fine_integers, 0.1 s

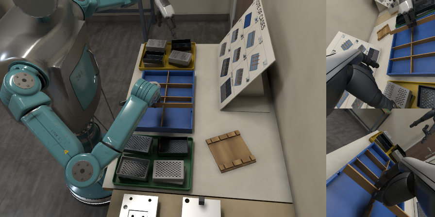R 428 -73 76, 5 7 -100, 1 100 7, 0, tips 15 39 124, 21 53 125, 4 54 125. L 451 243 191, 0 0 -100, -64 76 0, 72, tips 15 12 123, 16 -105 124, 6 -44 74. Base. Camera 593 -716 826, -13 63 -76, 99 11 -8
42764,-7331,7614,109,30933,1087,0,1532,3937,12382,2142,5301,12521,382,5373,12516,45051,24272,19053,-10764,29475,2,7196,1526,1231,12299,1573,-10549,12383,609,-4380,7399,0,0,0

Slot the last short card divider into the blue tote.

42519,-7176,7424,-33,31005,1152,0,1620,4672,12135,2088,4813,12336,400,5115,12409,45045,24256,19062,-10763,29473,0,7178,1522,1199,12310,1583,-10567,12422,611,-4379,7387,22,7,-3
